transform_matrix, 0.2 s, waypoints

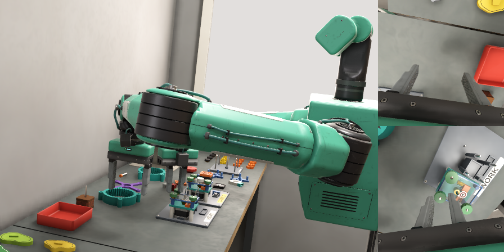R 497 -11 95, -1 0 -100, -80 -61 1, 26. L 578 162 128, 0 0 -100, 100 0 0, 80. Base. Camera 155 1282 493, 24 -96 -15, -96 -25 10
right matrix: 0.606 -0.795 -0.006 0.497 -0.795 -0.606 -0.001 -0.011 -0.003 0.005 -1.000 0.095; gripper: 0.026
left matrix: 0.001 1.000 0.005 0.578 1.000 -0.001 0.001 0.162 0.001 0.005 -1.000 0.128; gripper: 0.080
base: 0.000 0.000 0.000

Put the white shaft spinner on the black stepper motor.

right matrix: 0.627 -0.779 -0.003 0.500 -0.779 -0.627 -0.010 -0.035 0.005 0.008 -1.000 0.119; gripper: 0.038
left matrix: 0.001 1.000 0.005 0.578 1.000 -0.001 0.000 0.163 0.000 0.005 -1.000 0.128
